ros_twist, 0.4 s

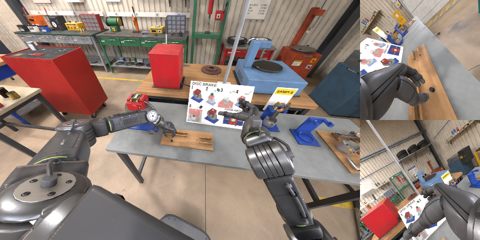R 490 -10 1192, 57 79 -23, 82 -57 9, 81, tips 13 -10 103, 18 89 104, 3 90 105, -11 90 102, -24 88 86. L 519 263 852, 2 4 -100, -47 88 2, 22, tips 13 -22 105, 20 -56 106, 5 -57 106, -8 -34 55, -18 -33 50. Base. Camera 129 32 1458, 64 27 -72, 38 -92 0

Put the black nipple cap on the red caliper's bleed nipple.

right_twist: {linear: {x: 0.000, y: 0.000, z: 0.000}, angular: {x: 0.00, y: 0.00, z: 0.00}}
right_gripper: {position: 0.081}
right_thumb: {thumb_x: 0.000, thumb_y: 0.000, thumb_z: 0.000}
right_index: {index_x: 0.000, index_y: 0.000, index_z: 0.000}
right_middle: {middle_x: 0.000, middle_y: 0.000, middle_z: 0.000}
right_ring: {ring_x: 0.000, ring_y: 0.000, ring_z: 0.000}
right_little: {little_x: 0.000, little_y: 0.000, little_z: 0.000}
left_twist: {linear: {x: 0.004, y: -0.007, z: -0.012}, angular: {x: -0.03, y: 0.03, z: 0.00}}
left_gripper: {position: 0.022}
left_thumb: {thumb_x: 0.000, thumb_y: 0.000, thumb_z: 0.000}
left_index: {index_x: 0.000, index_y: 0.000, index_z: 0.000}
left_middle: {middle_x: 0.000, middle_y: 0.000, middle_z: 0.000}
left_ring: {ring_x: 0.000, ring_y: 0.000, ring_z: 0.000}
left_little: {little_x: 0.000, little_y: 0.000, little_z: 0.000}
cmd_vel: {linear: {x: 0.000, y: 0.000}, angular: {z: 0.000}}
